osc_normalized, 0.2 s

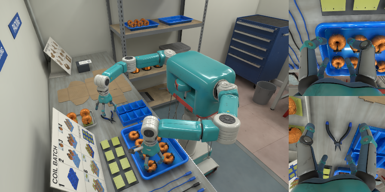R 614 -137 874, 1 0 -100, -80 61 0, 107, tips 0 -73 123, 72 0 123, 0 48 123, -48 0 123. L 550 318 877, 0 0 -100, 65 -76 0, 68, tips 0 41 123, 41 0 123, 0 -41 123, -41 0 123. Base. Camera 795 757 1604, -37 -73 -58, -88 47 -2

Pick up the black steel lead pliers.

[-0.013, 0.000, -0.094, 0.000, 0.000, 0.000, -0.70, 0.000, 0.000, 0.000, 0.000, 0.000, 0.000, 0.000, 0.000, 0.000, 0.000, 0.000, 0.000, -0.002, -0.001, -0.097, 0.000, 0.000, 0.000, -0.09, 0.000, 0.000, 0.000, 0.000, 0.000, 0.000, 0.000, 0.000, 0.000, 0.000, 0.000, 0.000, 0.000, 0.000, 0.000]
